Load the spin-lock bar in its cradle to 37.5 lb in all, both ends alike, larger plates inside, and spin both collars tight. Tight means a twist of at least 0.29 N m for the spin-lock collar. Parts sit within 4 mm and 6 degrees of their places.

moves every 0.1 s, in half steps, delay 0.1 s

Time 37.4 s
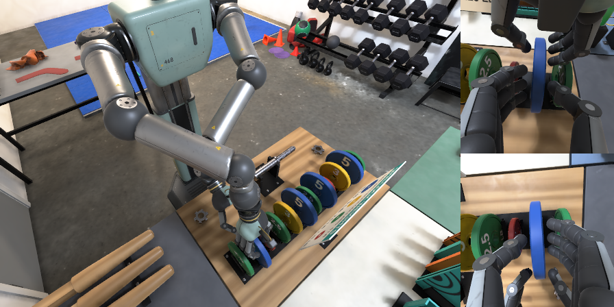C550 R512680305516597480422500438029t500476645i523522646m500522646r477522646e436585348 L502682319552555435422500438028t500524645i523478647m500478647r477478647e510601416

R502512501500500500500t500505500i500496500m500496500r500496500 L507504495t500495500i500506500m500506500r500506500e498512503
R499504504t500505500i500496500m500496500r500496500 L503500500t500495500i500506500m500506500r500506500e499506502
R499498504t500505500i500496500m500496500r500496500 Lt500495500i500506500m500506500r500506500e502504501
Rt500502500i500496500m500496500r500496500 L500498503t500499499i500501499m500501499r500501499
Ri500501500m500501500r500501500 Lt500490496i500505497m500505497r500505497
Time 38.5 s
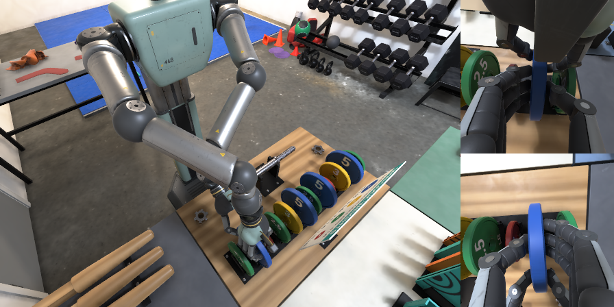C550 R512684304516597480422500438013t500484644i523515646m500515646r477515646e438587349 L504684317552555435422500438013t500517644i523486646m500486646r477486646e511604417

R498468506 L499466507
R497450510 L497450510
R491440524 L491442524
R481436544 L481440546
R474444561 L473446563
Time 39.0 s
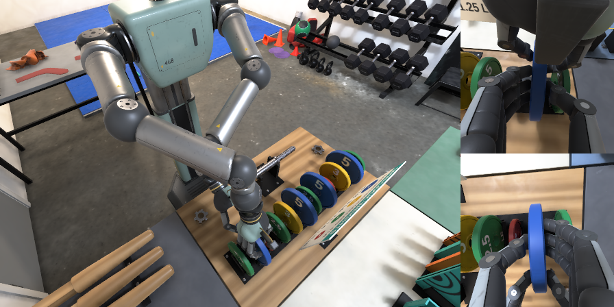C550 R512677305515597480421500438013t500484644i523515646m500515646r477515646e434582347 L503677318552556435421500438013t500517644i523486646m500486646r477486646e514600417

R468452572e453484478 L468454572
R465466577 L465466580
R465476580 L464476581e506574531
R465488582 L464490581e494610549
R467504581 L465504582e485628567
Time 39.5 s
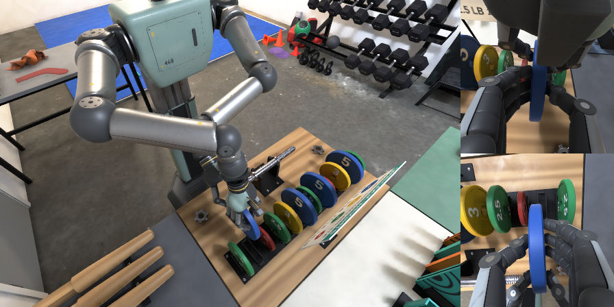C550 R503668323516597480422500438013t500484644i523516646m500515646r477515646e421577341 L495668336551556434421500439013t500517644i523486646m500486646r477486646e521610423

R467518581 L468516579e490612571
R469526578 L470524576496498499500e505572558
R470534573 L471532572e516540544
R471538569 L472536567e520520529
R477534558 L477534558e516510518
